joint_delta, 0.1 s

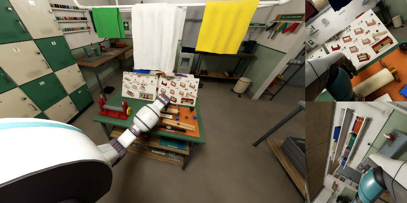R joints -29 20 50 136 52 -12 87, 396 -562 411, 91 39 15, 39 -92 3, 119, tips 21 -14 152, 30 130 154, 6 130 155. L joints 33 22 -7 95 -1 -70 33, 784 386 109, 19 9 -98, -89 -41 -21, 57, tips 21 -19 153, 30 -97 155, 6 -97 155. Torso joints 540. Base. Head 37 39. Camera 133 52 750, 62 47 -63, 61 -79 0

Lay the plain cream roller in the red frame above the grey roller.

Rt500500500 L498499500495498507501501t500500500i500500500m500500500 B500500500 E499500
